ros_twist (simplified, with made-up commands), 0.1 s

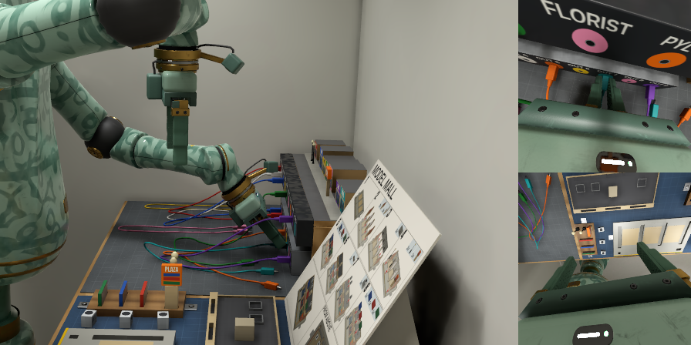R 322 -177 300, 0 0 -100, 0 -100 0, 110. L 566 168 33, 63 -9 -77, -16 -99 -1, 11. Base. Camera 222 -1349 539, 19 96 -23, 98 -18 3

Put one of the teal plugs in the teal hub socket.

right_twist: {linear: {x: 0.000, y: 0.000, z: 0.000}, angular: {x: 0.00, y: 0.00, z: 0.00}}
right_gripper: {position: 0.110}
left_twist: {linear: {x: 0.000, y: 0.000, z: 0.000}, angular: {x: 0.00, y: 0.00, z: 0.00}}
left_gripper: {position: 0.000}
cmd_vel: {linear: {x: 0.000, y: 0.000}, angular: {z: 0.00}}
